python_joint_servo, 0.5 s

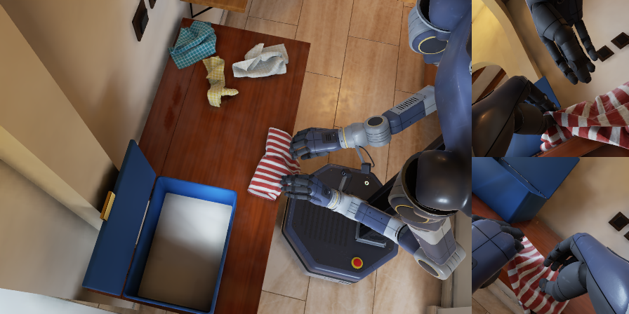R joints -6 -37 -42 113 105 33 -121, 298 29 69, 45 13 -88, 85 24 47, 20, tips 15 29 124, 21 64 125, 4 65 125, -13 65 122, -27 67 109. L joints -17 -30 -17 72 25 78 -27, 323 107 44, 97 0 -24, -24 1 -97, 0, tips 15 -42 125, 22 -51 126, 7 -51 127, -13 -47 122, -28 -49 109. Torso joints 620. Base. Camera 402 538 1233, 7 -37 -93, -97 -23 2
right.servo_j([-0.106, -0.642, -0.732, 1.973, 1.824, 0.581, -2.108])
right.gripper.move(0.020)
right.move_thumb(0.015, 0.029, 0.124)
right.move_index(0.021, 0.064, 0.125)
right.move_middle(0.004, 0.065, 0.125)
right.move_ring(-0.013, 0.065, 0.122)
right.move_little(-0.027, 0.067, 0.109)
left.servo_j([-0.288, -0.520, -0.297, 1.250, 0.436, 1.364, -0.479])
left.gripper.move(0.000)
left.move_thumb(0.015, -0.042, 0.125)
left.move_index(0.022, -0.051, 0.126)
left.move_middle(0.007, -0.051, 0.127)
left.move_ring(-0.013, -0.047, 0.122)
left.move_little(-0.028, -0.049, 0.109)
torso.move(0.620)
base.move(0.000, 0.000, 0.000)

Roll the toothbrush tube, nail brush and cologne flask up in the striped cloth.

right.move_thumb(0.015, 0.029, 0.125)
left.move_thumb(0.019, -0.075, 0.108)
left.move_index(0.019, -0.030, 0.116)
left.move_middle(0.005, -0.039, 0.120)
left.move_little(-0.027, -0.050, 0.109)
